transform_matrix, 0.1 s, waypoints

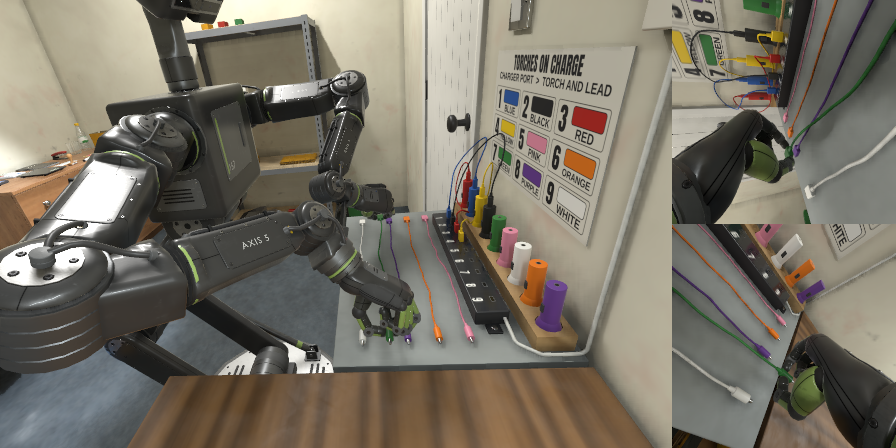R 408 -336 834, 2 -26 -97, 100 1 2, 1, tips 17 35 106, 19 58 108, 6 44 66, -10 42 58, -22 41 53. L 412 91 847, 5 70 -71, -100 -1 -7, 5, tips 14 -33 124, 16 -62 125, 7 -44 64, -10 -42 57, -22 -41 52. Base. Camera 396 -733 1241, -11 89 -44, 99 7 -11
right matrix: -0.005 1.000 0.023 0.408 0.967 0.011 -0.256 -0.336 -0.256 0.021 -0.966 0.834; gripper: 0.001; thumb: 0.017 0.035 0.106; index: 0.019 0.058 0.108; middle: 0.006 0.044 0.066; ring: -0.010 0.042 0.058; little: -0.022 0.041 0.053
left matrix: 0.053 -0.997 0.047 0.412 -0.714 -0.005 0.701 0.091 -0.699 -0.071 -0.712 0.847; gripper: 0.005; thumb: 0.014 -0.033 0.124; index: 0.016 -0.062 0.125; middle: 0.007 -0.044 0.064; ring: -0.010 -0.042 0.057; little: -0.022 -0.041 0.052
base: 0.000 0.000 0.000

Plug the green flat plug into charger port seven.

right matrix: -0.009 1.000 0.019 0.408 0.967 0.014 -0.256 -0.336 -0.256 0.016 -0.966 0.834; gripper: 0.000; thumb: 0.018 0.036 0.105; index: 0.019 0.055 0.106; middle: 0.006 0.044 0.067; ring: -0.011 0.043 0.058; little: -0.021 0.041 0.052
left matrix: 0.044 -0.998 0.049 0.412 -0.714 0.003 0.701 0.091 -0.699 -0.066 -0.712 0.846; gripper: 0.000; thumb: 0.014 -0.036 0.123; index: 0.016 -0.058 0.124; middle: 0.007 -0.045 0.064; ring: -0.010 -0.042 0.058; little: -0.022 -0.041 0.053
base: 0.000 0.001 0.000
